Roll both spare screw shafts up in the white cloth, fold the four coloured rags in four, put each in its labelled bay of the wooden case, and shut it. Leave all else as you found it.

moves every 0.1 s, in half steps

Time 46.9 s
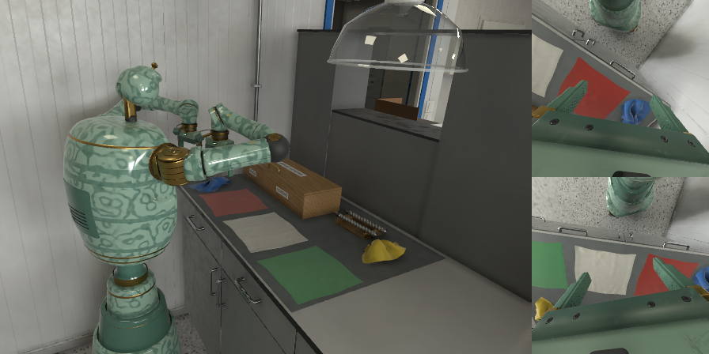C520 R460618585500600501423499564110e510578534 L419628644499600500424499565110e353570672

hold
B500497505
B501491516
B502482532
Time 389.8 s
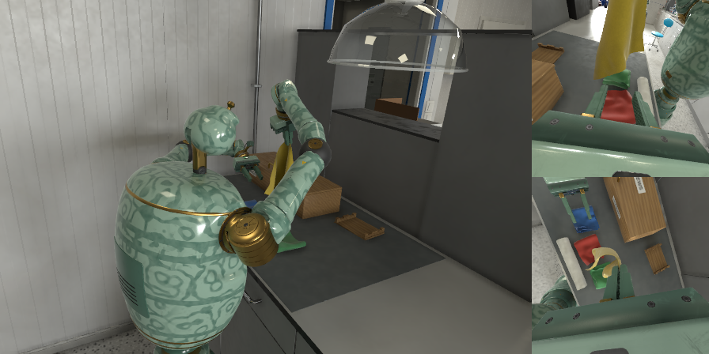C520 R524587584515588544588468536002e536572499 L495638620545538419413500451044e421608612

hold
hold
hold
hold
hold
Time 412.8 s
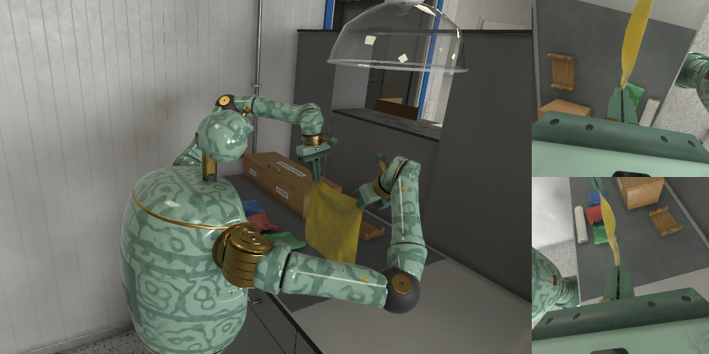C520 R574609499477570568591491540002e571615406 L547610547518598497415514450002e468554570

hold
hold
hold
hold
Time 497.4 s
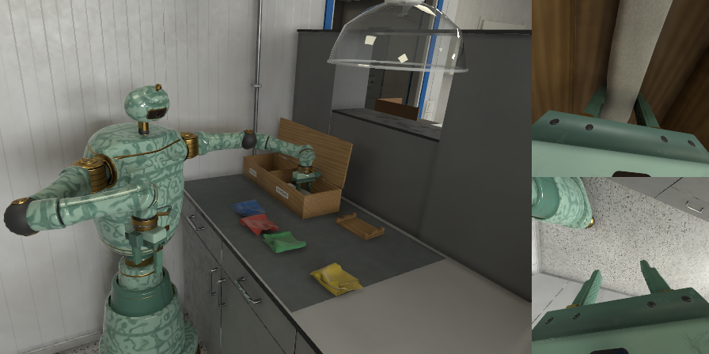C520 R424652471500600500587500451068e353610458 L552679675499600500413499451046e481611685

L500498500
L500498500
L500498502
L500500502502500498500
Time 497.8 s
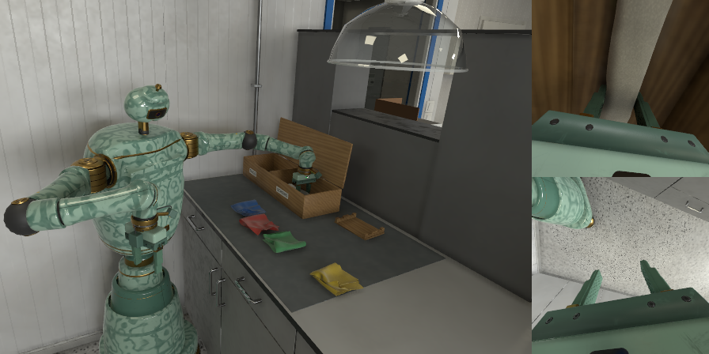C520 R424652471500600500587500451068e353610458 L552680675499600500413499451046e482612684

L498500502
L498502502
L500504502
hold
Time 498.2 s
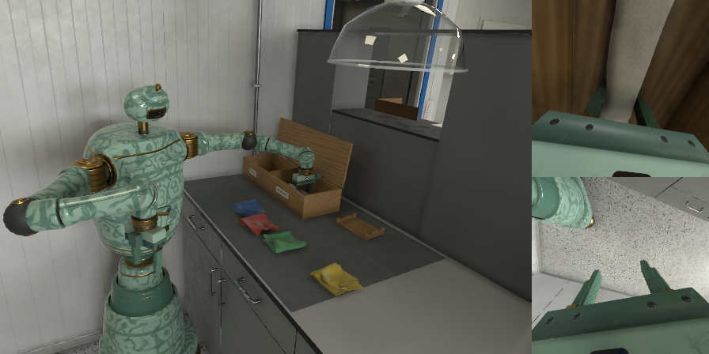C520 R423652471500600500587500451068e353610458 L553681675500600501413500451046e482612684

L498492500
hold
hold
hold
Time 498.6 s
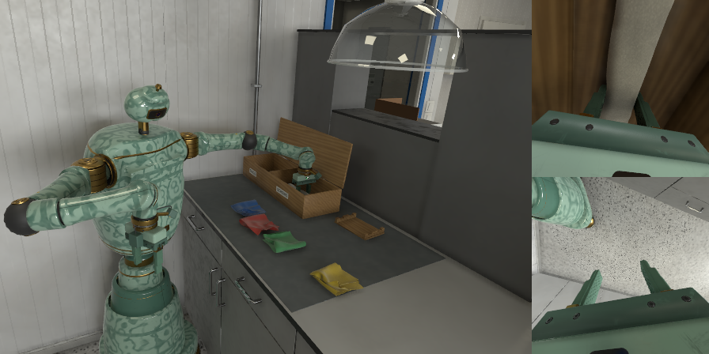C520 R424652471500600500587500451068e353610458 L553681675500600501413500451046e482612684

hold
hold
L498496500498500500500
L498498500498502500500
L498498500
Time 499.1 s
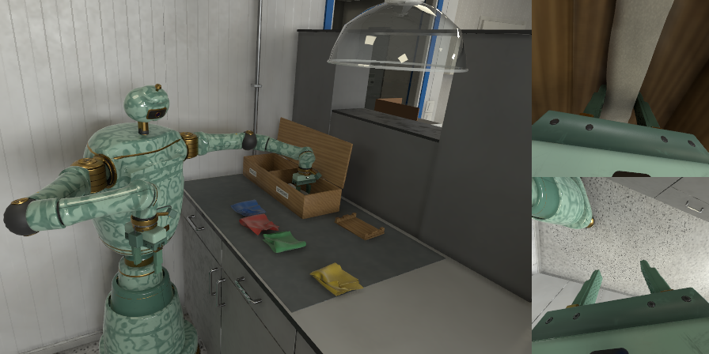C520 R423652471500600500587500451068e353610458 L553681675500600500413500451046e482612684

hold
hold
L498492500
hold
hold
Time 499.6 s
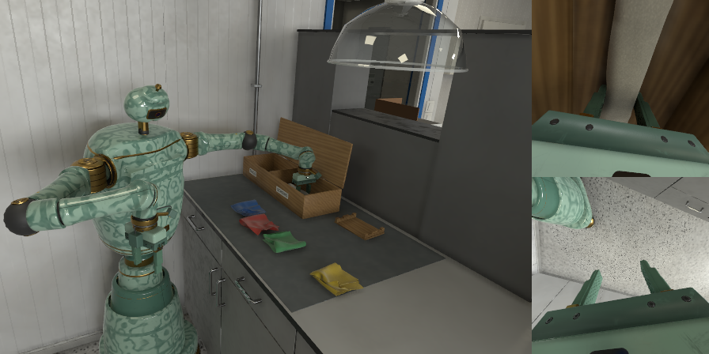C520 R423652471500600500587500451068e353610458 L553681675500600500412500452046e482612684

hold
hold
L498492500
hold
hold
hold
L498492500
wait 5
L498492500500500500505
hold
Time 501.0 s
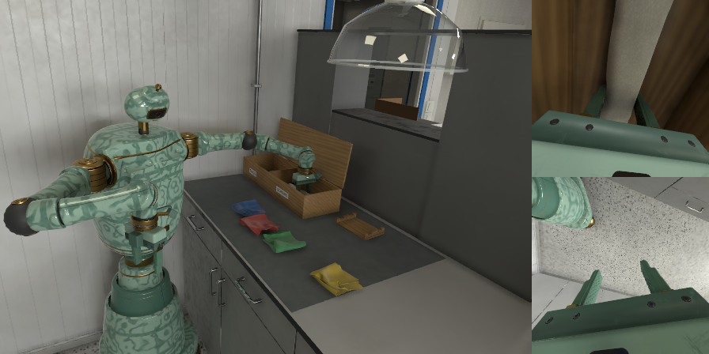C520 R423652471500600500587500451068e353610458 L553681675500600500412500452046e482612684

L498498500500500500517
hold
hold
hold
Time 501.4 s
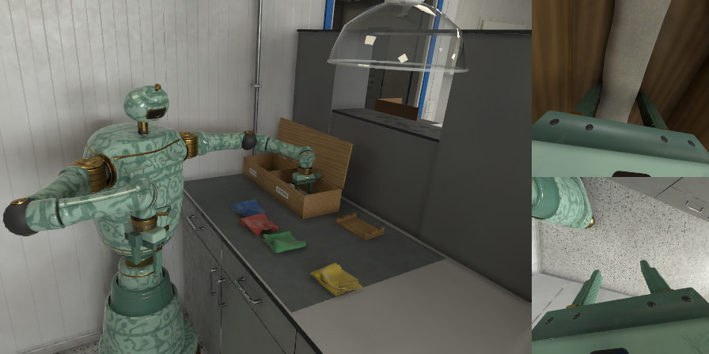C520 R423652471500600500587500451068e353610458 L552681675500600500412500452063e482612684

hold
hold
L498500500
L500502500
hold
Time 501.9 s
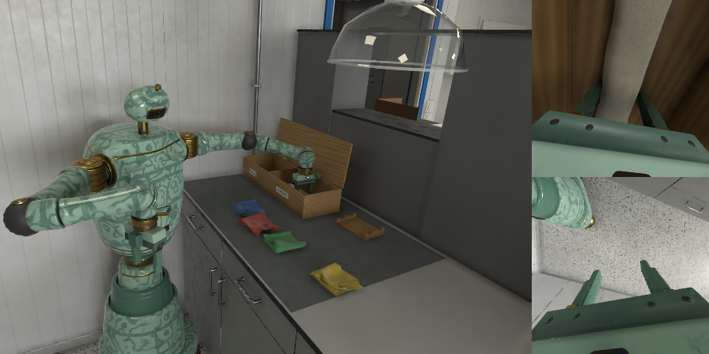C520 R423652471500600500587500451068e353610458 L553681675500600500412500452063e482612684

hold
L500488500
L500476500
L498460500
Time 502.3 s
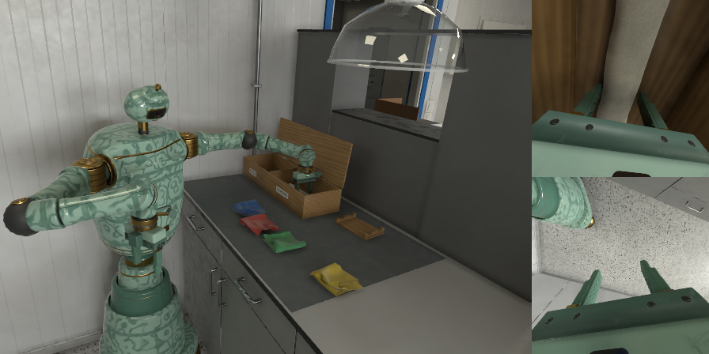C520 R423652471500600500587500451068e353610458 L553679675500600500412500452063e482612684

L498444500
L496434500500498500500
L494430498500498500497
L490428496
